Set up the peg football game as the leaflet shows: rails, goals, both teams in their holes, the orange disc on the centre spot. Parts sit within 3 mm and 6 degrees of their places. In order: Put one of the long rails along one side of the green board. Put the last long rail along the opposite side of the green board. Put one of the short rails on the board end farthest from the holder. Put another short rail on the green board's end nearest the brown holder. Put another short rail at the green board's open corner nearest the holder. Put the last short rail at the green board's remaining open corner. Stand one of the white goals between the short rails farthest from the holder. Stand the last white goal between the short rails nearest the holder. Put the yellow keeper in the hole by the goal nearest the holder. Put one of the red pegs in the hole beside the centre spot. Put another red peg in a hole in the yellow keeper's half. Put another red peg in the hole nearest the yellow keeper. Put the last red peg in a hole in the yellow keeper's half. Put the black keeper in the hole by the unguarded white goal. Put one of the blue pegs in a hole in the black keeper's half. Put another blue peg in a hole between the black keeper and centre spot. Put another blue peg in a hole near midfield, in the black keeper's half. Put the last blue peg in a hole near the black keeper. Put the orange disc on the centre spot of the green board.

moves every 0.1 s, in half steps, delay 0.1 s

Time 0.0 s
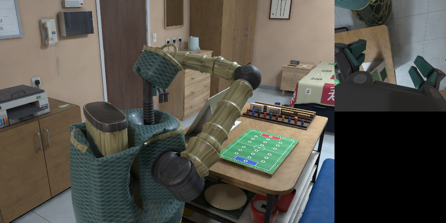C520 R484618630500600501450499587112e583574561

hold
R513498506501506498500
R533496515501514492500
R552494526502522488500
R567492534501528484500
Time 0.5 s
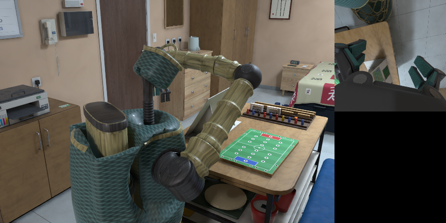C520 R491617633505600501459501591112e583572559

R577490539502532482500
R579488540502534482500
R579490540503534480500e472450471
R579490540503534480500e460438467
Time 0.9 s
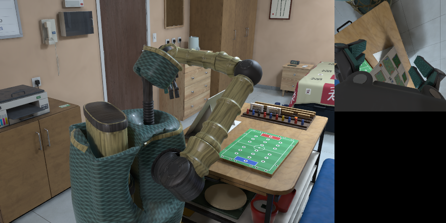C520 R508616642518598499483504598112e580565554

R577488539505534480500e465454479
R581488541505534480500
R577492539503532480500
R571492535502530482500e469480504
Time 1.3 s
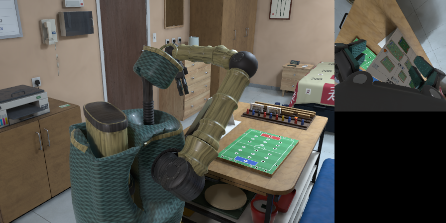C520 R525613650530595495509503600112e574558552

R555492530503526484500e456468498
R545492522502520488500e459470496
R527494514501512492500e475484500
R513498506501504496500
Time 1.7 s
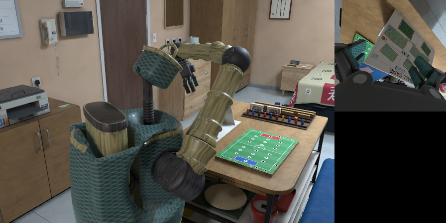C520 R535612655537592490524501597112e566553552

hold
hold
hold
hold
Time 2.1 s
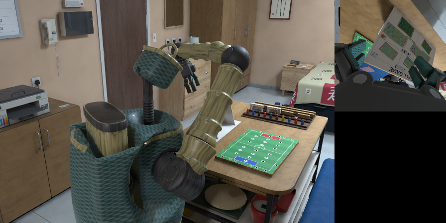C520 R535612655538592491524500597112e566553552

hold
R498494499
R498486499e498486499
R500478500e500476500
R500470500e500466500
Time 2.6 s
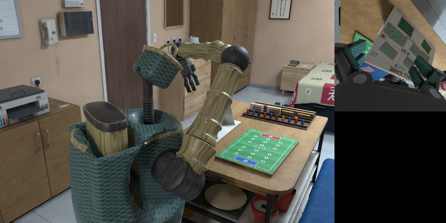C520 R535610655538592491524500597112e566550552

R500464500e500462500
R500454500e500458500
R498446499e498456499
R500450500e498456499
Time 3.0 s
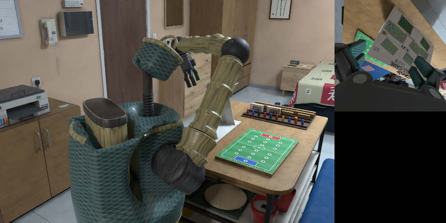C520 R535601655538592491524500597112e566541552

R500456500e500458500
R500456500e500458500
R500460500e500460500
R500460500e500460500
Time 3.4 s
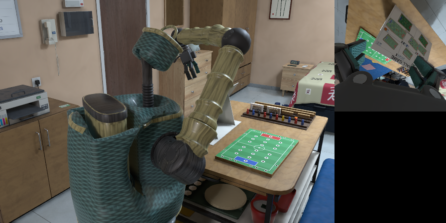C520 R535591655538592491524500597112e566532552

R500462500e500460500
R500458500e500458500
R500458500e500458500
R500456500e500458500
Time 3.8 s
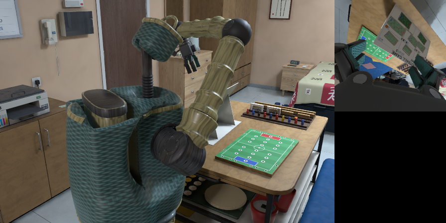C520 R535582655538592491524500597112e566523552

R500460500e500458500
R500458500e500458500
R498460499e500460500
R498460499e500460500
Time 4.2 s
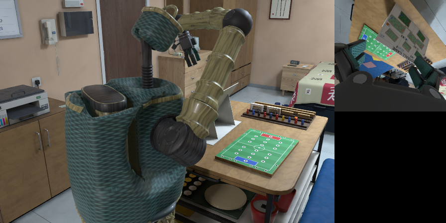C520 R535573655538592491524500597112e566514552

R500460500e500460500
R500460500e500460500
R500460500e500460500
R500458500e500460500
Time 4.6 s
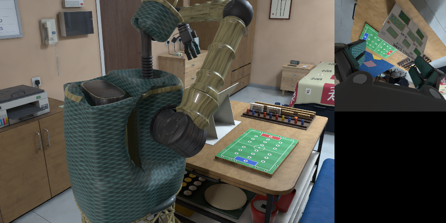C520 R535565655538592491524500597112e566506552

R500458500e500460500
R500462500e500460500
R500460500e500460500
R500460500e500460500
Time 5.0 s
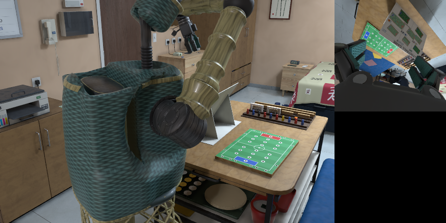C520 R535556655538592491524500597112e566497552

R498460499e500460500
R498462499e502460501
R500462500e502458501
R500468500e502460501
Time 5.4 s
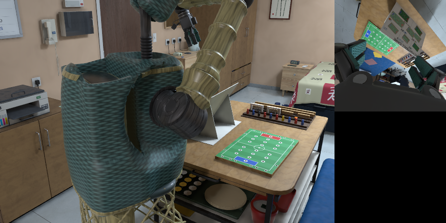C520 R535547655538592491524500597112e566488552

R500476500e502468501
R500486500e502482501
hold
hold
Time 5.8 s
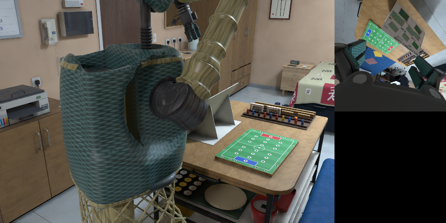C520 R535543655538592491524500597112e566484552

hold
hold
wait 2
R500498500 B500500502
B500500507
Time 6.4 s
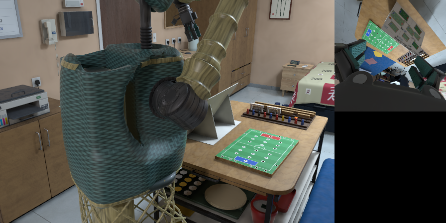C520 R535543655538592491524500597112e566484552

B500500512
B500500516
B500500521
R498500499 B500500526
